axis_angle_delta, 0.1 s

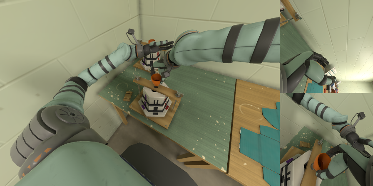R 437 179 254, 0 0 -100, 38 92 0, 51, tips 13 11 104, 17 76 107, 4 72 106. L 538 188 371, 1 -91 42, -86 20 46, 40, tips 13 -13 105, 18 -66 106, 3 -65 105. Base. Head 34 46. Camera 132 47 568, 47 39 -79, 55 -83 -8

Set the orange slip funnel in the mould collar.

right position: 0.0 0.0 -0.2; gripper: 3.6; thumb: 0.0 1.0 -0.1; index: 0.0 0.1 0.0; middle: 0.0 -0.9 -0.2
left position: 0.0 0.0 0.0; rotation: 0.99 -0.07 0.13 0.1; gripper: 4.0; thumb: 0.0 0.0 0.0; index: 0.0 0.0 0.0; middle: 0.0 0.0 0.0
base: 0.0 0.0 0.0
head: -0.1 0.0
